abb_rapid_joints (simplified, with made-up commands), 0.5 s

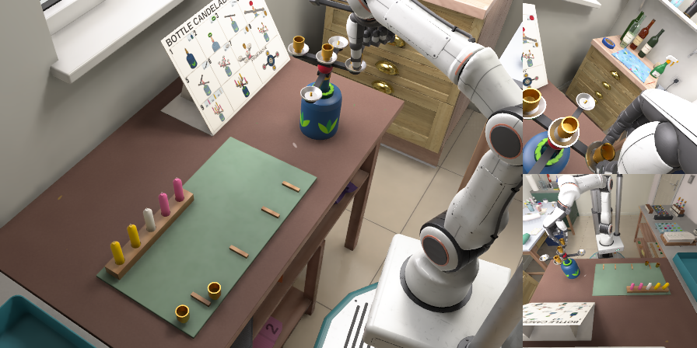R joints 34 -12 100 -56 86 36, 392 -341 1058, 1 0 -100, 0 -100 0, 9, tips 18 45 177, 25 87 178, 9 63 98, -14 59 88, -31 57 79. Torso joints 321. Camera 187 834 1934, 24 -62 -75, -93 -37 1
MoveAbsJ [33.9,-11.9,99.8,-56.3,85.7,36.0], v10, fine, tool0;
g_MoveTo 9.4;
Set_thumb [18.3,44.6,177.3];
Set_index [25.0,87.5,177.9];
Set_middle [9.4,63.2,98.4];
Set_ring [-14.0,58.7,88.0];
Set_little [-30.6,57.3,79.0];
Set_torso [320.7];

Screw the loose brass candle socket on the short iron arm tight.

MoveAbsJ [33.9,-11.8,99.7,-56.3,85.7,36.0], v10, fine, tool0;
g_MoveTo 15.3;
Set_thumb [17.7,41.4,176.7];
Set_index [25.3,93.1,177.7];
Set_middle [9.4,63.1,98.0];
Set_ring [-14.1,58.8,87.8];
Set_little [-30.6,57.8,78.5];
